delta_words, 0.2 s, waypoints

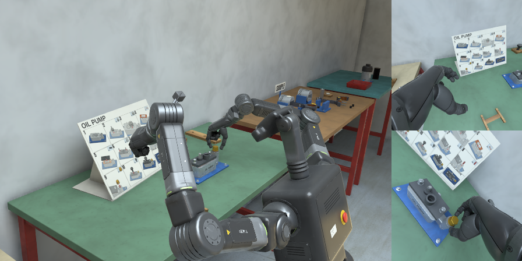R 119 620 1585, 1 100 0, -96 1 27, 18, tips 15 24 125, 16 70 125, 6 44 73, -10 40 65, -21 39 59. L -103 454 1078, 22 87 45, 90 -1 -44, 70, tips 15 -4 125, 24 -89 126, 6 -89 126, -10 -40 66, -22 -39 60. Base. Camera 714, 2 33 94, 100 -5 0

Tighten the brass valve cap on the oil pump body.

R away 1 ccw 27 close 1t500500500i500500500m500500500r500500501l500500500 L right 0 open 1t500501500i500500500m500500500r500500500l501499500 B500500500
